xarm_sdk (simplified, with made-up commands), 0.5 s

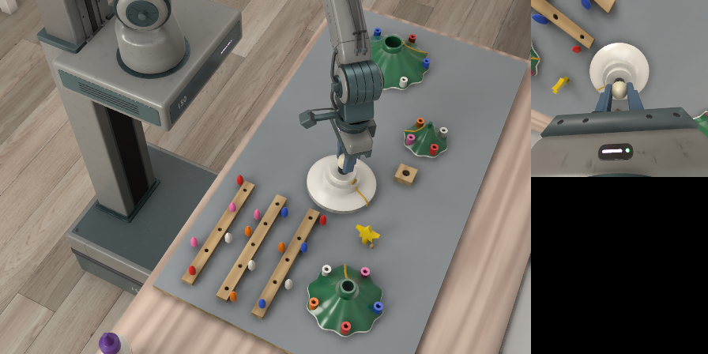R 563 -76 98, 0 0 -100, -68 74 0, 25. Base. Camera 786 -860 1155, -27 52 -81, 89 46 0
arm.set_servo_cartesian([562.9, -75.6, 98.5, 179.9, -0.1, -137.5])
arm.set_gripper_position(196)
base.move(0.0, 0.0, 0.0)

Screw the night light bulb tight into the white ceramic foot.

arm.set_servo_cartesian([563.0, -75.8, 94.1, 179.9, 0.0, -183.7])
arm.set_gripper_position(158)
